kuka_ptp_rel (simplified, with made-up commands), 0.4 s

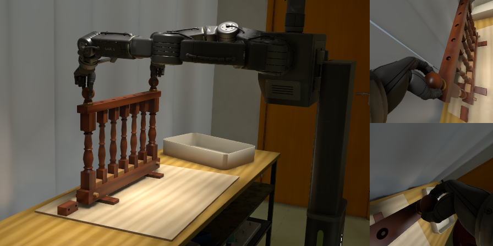R joints 103 12 -124 43 84 -79 93, 709 -237 420, -1 0 -100, 47 -88 0, 37, tips 13 14 104, 20 64 105, 5 63 105, -9 34 48, -18 35 43. L joints 93 34 -94 45 114 -59 -37, 704 258 420, 0 0 -100, -75 66 0, 36, tips 14 -14 105, 21 -62 106, 6 -63 106, -9 -34 48, -18 -34 44. Torso joints 926. Base. Camera -314 1682 658, 40 -90 -19, -91 -42 4

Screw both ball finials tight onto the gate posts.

R: PTP_REL {A1 4.49, A2 13.10, A3 0.08, A4 18.32, A5 -1.59, A6 21.45, A7 -25.46}
R: GRIP(42.8)
R: SET_thumb({thumb_x -0.3, thumb_y -6.7, thumb_z 0.2})
R: SET_index({index_x 0.0, index_y 4.3, index_z 0.2})
R: SET_middle({middle_x -0.1, middle_y 5.0, middle_z 0.3})
L: PTP_REL {A1 12.21, A2 1.03, A3 -22.27, A4 18.33, A5 -22.55, A6 11.17, A7 63.61}
L: GRIP(42.5)
L: SET_thumb({thumb_x 0.8, thumb_y 6.6, thumb_z 0.2})
L: SET_index({index_x 0.4, index_y -4.4, index_z 0.3})
L: SET_middle({middle_x 0.1, middle_y -4.7, middle_z 0.5})
